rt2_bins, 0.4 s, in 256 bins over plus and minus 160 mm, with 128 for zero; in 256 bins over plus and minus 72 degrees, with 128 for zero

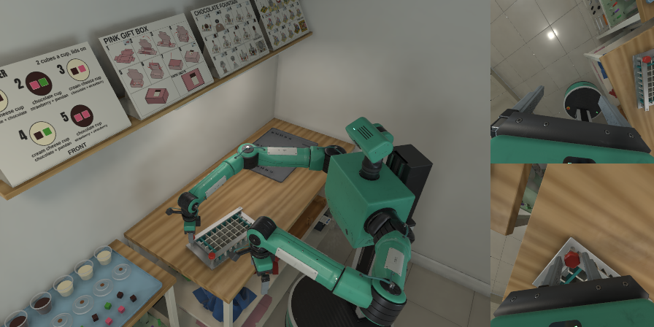R 766 -175 75, 1 0 -100, -19 -98 0, 40. L 587 275 319, 0 0 -100, 0 -100 0, 110. Base. Camera 841 994 1329, -21 -78 -59, -97 25 2

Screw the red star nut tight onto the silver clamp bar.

0 128 128 128 128 128 129 254 128 128 128 128 128 128 0 128 128 128
